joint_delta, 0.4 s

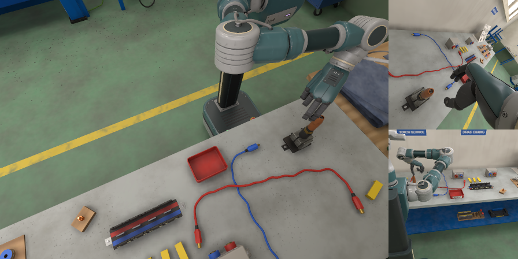R joints 107 33 -96 113 -102 115 -46, 495 -116 1063, 1 -1 -100, 48 -88 1, 52, tips 15 13 124, 24 80 125, 6 81 126, -10 40 66, -22 39 60. Torso joints 682. Base. Camera 667 -576 1608, -43 16 -89, 41 91 -3

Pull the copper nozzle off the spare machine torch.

R531391430373600492635500t500500500i500500500m500500500r500500500l500501500 B500500500
